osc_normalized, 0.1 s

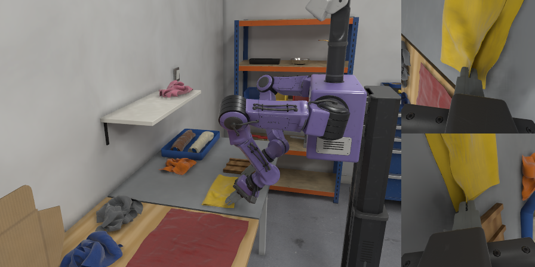R 395 -139 26, 72 7 -69, 70 -8 71, 1. L 411 117 26, 72 -8 -69, -70 -7 -71, 2. Base. Camera 148 1323 732, 28 -90 -32, -96 -29 -3

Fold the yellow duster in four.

[-0.012, -0.004, 0.000, 0.000, 0.000, 0.000, 0.94, -0.019, 0.000, 0.000, 0.000, 0.000, 0.000, 1.00, 0.000, 0.000, 0.000]
